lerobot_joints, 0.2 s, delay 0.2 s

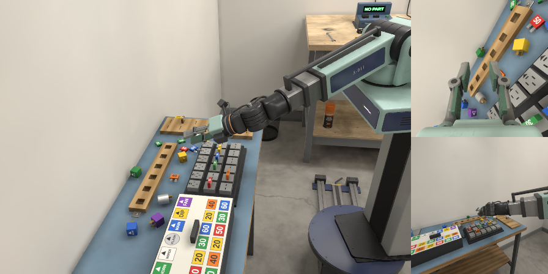R joints -23 76 39 37 -69 -39 -38, 726 146 964, 87 -26 -41, -48 -39 -79, 33. Torso joints 701. Base. Camera 674 1113 1588, 0 -84 -54, -100 3 -6
{"j1.pos": -23.2, "j2.pos": 75.6, "j3.pos": 39.0, "j4.pos": 36.9, "j5.pos": -69.0, "j6.pos": -38.5, "j7.pos": -37.8, "grip.pos": 34, "t1.pos": 700.8, "forward.pos": 0.0, "left.pos": 0.0, "turn_left.pos": 0.0}

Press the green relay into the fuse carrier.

{"j1.pos": -19.0, "j2.pos": 82.1, "j3.pos": 79.8, "j4.pos": 77.7, "j5.pos": -41.6, "j6.pos": -45.6, "j7.pos": -18.7, "grip.pos": 34, "t1.pos": 700.8, "forward.pos": 0.0, "left.pos": 0.0, "turn_left.pos": 0.0}
